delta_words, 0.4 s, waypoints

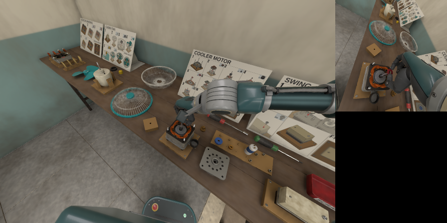R 60 387 285, 0 100 -1, -52 0 85, 7, tips 18 31 107, 19 61 108, 6 45 65, -10 42 57, -22 42 52. Base. Camera 559, 0 76 65, 100 0 0

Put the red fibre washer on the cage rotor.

R right 2 down 4 away 1 close 7t500504498i501495497m500500500r500500500l500500500 B500500500
